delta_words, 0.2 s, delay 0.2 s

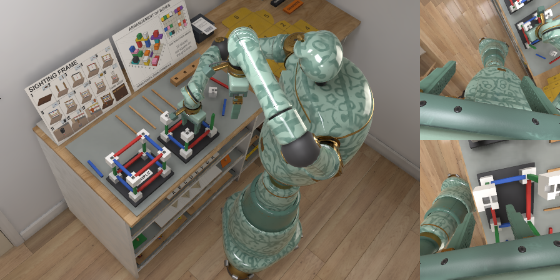R 41 1396 991, 1 100 1, -76 0 65, 54. L 146 938 772, 1 100 0, -5 0 100, 110. Base. Camera 1612, 7 83 55, 100 -9 0

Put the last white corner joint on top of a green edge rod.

R right 54 down 7 away 75 tipaway 4 ccw 9 tipright 1 open 3 L right 1 away 1 tipaway 0 B500500500
